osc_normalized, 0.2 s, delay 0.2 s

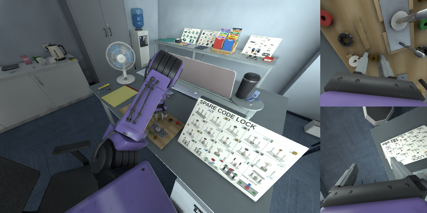R 462 -164 461, 0 0 -100, 0 100 0, 94. L 397 527 25, 0 0 -100, -95 32 0, 33. Base. Head 56 42. Camera 97 70 627, 42 62 -67, 83 -56 0

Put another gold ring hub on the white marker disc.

[0.000, 0.000, 0.000, 0.000, 0.000, 0.000, -1.00, 0.000, 0.000, 0.000, 0.000, 0.000, 0.000, 0.30, 0.000, 0.000, 0.000, 0.000, 0.000]
